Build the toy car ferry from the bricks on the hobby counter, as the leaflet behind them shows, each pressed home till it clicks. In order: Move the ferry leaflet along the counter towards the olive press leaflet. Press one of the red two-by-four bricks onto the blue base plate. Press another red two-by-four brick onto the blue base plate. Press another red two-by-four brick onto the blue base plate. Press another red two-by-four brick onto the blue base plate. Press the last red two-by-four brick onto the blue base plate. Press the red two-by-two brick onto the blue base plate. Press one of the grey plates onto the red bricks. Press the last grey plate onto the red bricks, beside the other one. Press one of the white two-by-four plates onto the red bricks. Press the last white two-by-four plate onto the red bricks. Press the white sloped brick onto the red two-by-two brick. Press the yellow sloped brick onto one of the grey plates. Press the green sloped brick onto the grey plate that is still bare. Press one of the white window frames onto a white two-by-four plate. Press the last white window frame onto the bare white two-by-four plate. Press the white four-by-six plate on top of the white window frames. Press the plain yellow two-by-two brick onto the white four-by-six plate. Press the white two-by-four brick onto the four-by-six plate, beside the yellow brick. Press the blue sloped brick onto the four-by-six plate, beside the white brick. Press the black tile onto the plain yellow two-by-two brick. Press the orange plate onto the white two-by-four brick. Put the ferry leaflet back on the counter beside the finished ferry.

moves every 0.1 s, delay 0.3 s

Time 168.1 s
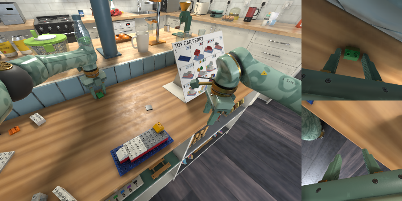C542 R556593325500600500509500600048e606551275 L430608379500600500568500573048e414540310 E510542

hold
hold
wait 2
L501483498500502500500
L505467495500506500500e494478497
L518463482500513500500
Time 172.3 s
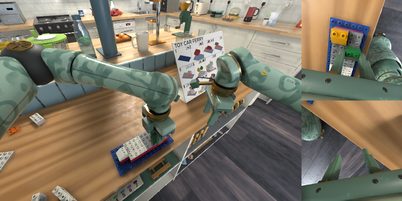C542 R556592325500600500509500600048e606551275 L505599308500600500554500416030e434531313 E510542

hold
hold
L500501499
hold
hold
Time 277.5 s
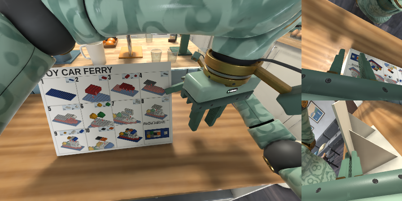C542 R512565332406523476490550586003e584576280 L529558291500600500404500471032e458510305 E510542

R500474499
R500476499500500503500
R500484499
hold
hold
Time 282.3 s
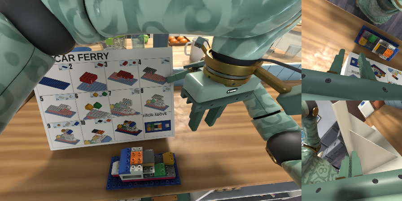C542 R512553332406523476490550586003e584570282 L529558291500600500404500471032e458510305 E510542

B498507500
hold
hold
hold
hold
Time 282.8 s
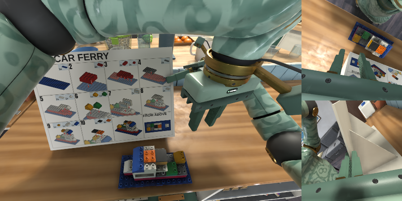C542 R512554332406523476490550586003e584570282 L529558291500600500404500471032e458510305 E510542

hold
R499499508
R498499517
R497499519
R498500515
R499507508
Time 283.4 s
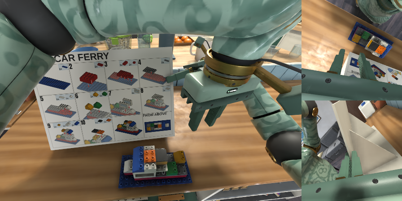C542 R512554335406522476490550586003e582567284 L529558291500600500404500471032e458510305 E510542

R500516502
R500521499
R500519499
R500513499
R500508499
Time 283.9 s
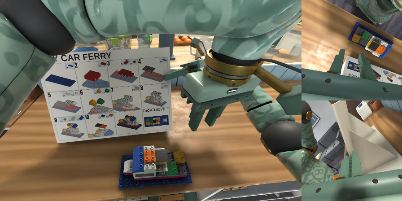C542 R511559340406523476490550586003e580566285 L529558291500600500404500471032e458510305 E510542

R500504499
R499503499500500500533
R499501499
hold
hold
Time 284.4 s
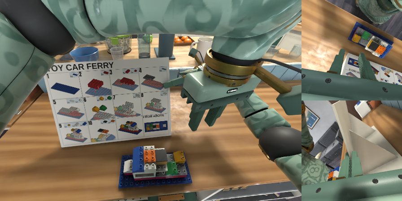C542 R511565340405522476490550586005e580569284 L529558291500600500404500471032e458510305 E510542

R502499500
R512496503
R523493505
R529492506
R529492507
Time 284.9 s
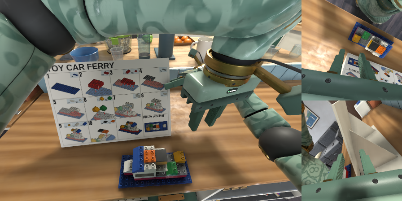C542 R512565340406522476490550586036e581567285 L529558291500600500404500471032e458510305 E510542

R529492507
R526492506
R517495503
hold
hold
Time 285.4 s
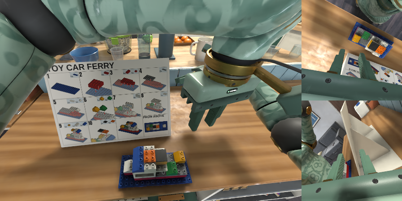C542 R527561344405522476490550586036e585558286 L529558291500600500404500471032e458510305 E510542

hold
hold
hold
R499500500
hold
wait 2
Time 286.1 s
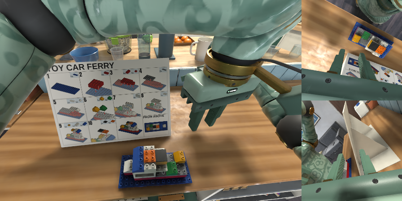C542 R530561345406522476490550586036e585557286 L529558291500600500404500471032e458510305 E510542

R507491486500500500524
R515482472
R522477464
R522476463e530517478
R518479468
R513484475
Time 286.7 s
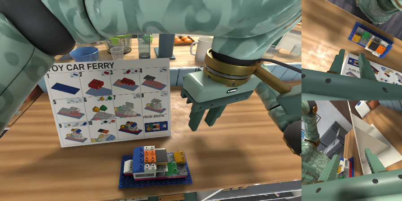C542 R534556338405523476490550586060e595563280 L528558291500600500404500471032e458510305 E510542

R507491485
hold
hold
hold
R500499499
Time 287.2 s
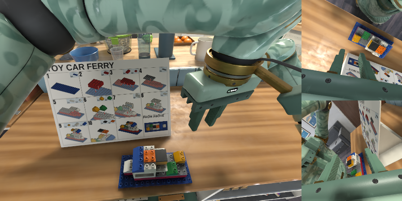C542 R541548325405523477491550586060e603567274 L528557291500600500404500471032e458510305 E510542

hold
hold
hold
hold
hold
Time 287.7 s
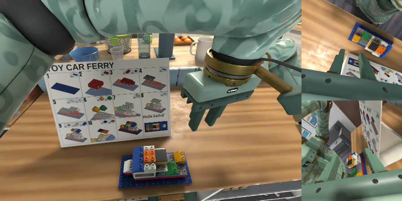C542 R541548325405522476490550586060e603567274 L528557291500600500404500471032e458510305 E510542

hold
hold
hold
hold
hold
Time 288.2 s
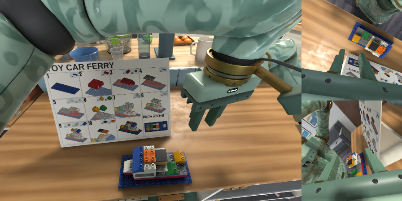C542 R541548325405522476490550586060e603567274 L528557291500600500404500471032e458510305 E510542

done
